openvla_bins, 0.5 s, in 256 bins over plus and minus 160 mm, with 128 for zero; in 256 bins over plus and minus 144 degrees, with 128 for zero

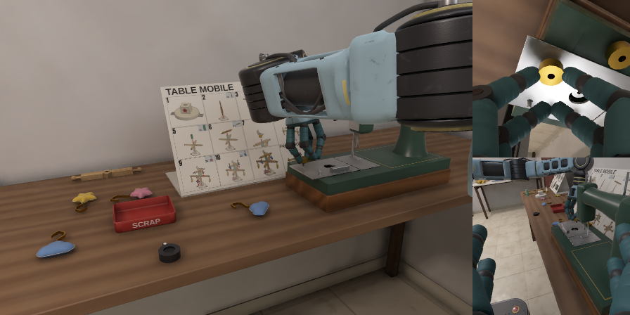R 633 -160 771, -99 13 -11, -13 -22 97, 112, tips 19 -66 131, 19 66 131, -19 66 131, -19 -66 131. L 182 -5 849, 22 97 13, 68 -25 69, 18, tips 18 17 131, 19 -17 131, -19 -8 128, -19 8 128. Camera 370, -2 -95 -31

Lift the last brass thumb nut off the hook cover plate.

128 128 128 128 128 128 255 128 128 128 128 128 128 128 128 128 128 128 128 124 128 125 128 147 134 7 128 128 128 128 128 128 128 128 128 128 128 128
